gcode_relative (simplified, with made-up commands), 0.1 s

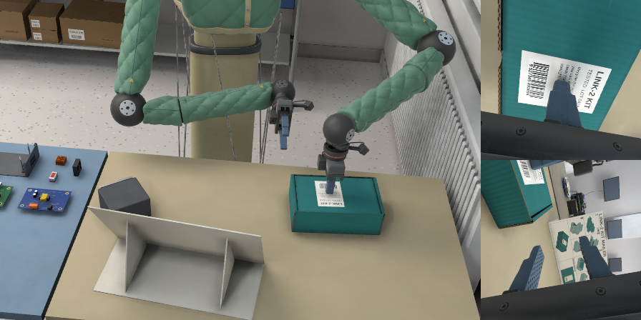R 569 138 1001, 98 -8 -18, 18 -1 98, 50. L 742 252 947, 7 0 -100, 99 -10 7, 0. Base. Camera 2065 -175 2147, -77 9 -63, 9 100 4

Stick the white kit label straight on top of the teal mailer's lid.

T1 G91 G1 X0.2 Y0.4 Z-0.2
T2 G91 G1 X-13.9 Y1.6 Z-1.3
